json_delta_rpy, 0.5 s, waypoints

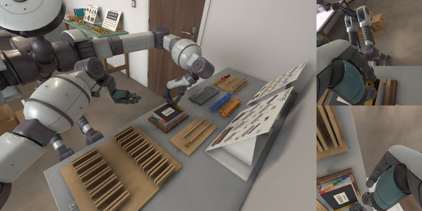R 497 215 143, 59 74 -33, -56 7 -83, 4, tips 21 41 153, 24 76 154, 9 54 93. L 590 420 74, 1 -1 -100, 87 49 0, 8, tips 21 -41 153, 33 -70 154, 9 -70 155. Base. Camera 948 -196 584, -47 63 -62, 77 64 6

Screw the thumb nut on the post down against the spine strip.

{"right": {"position": {"x": -0.9, "y": 0.7, "z": 0.2}, "rotation": {"roll": 0.0, "pitch": 0.0, "yaw": 0.1}, "thumb": {"thumb_x": 0.1, "thumb_y": -0.2, "thumb_z": 0.0}, "index": {"index_x": 0.0, "index_y": 0.1, "index_z": 0.0}, "middle": {"middle_x": 0.0, "middle_y": 0.0, "middle_z": 0.1}}, "left": {"position": {"x": -1.1, "y": 0.2, "z": 1.0}, "rotation": {"roll": 0.5, "pitch": 0.3, "yaw": -1.8}, "grip": 0.00, "thumb": {"thumb_x": -0.1, "thumb_y": -1.8, "thumb_z": 0.1}, "index": {"index_x": 0.0, "index_y": 1.1, "index_z": 0.0}, "middle": {"middle_x": 0.0, "middle_y": 0.9, "middle_z": 0.0}}, "base": {"forward": 0.1, "left": -0.1, "turn_left": 0.0}}
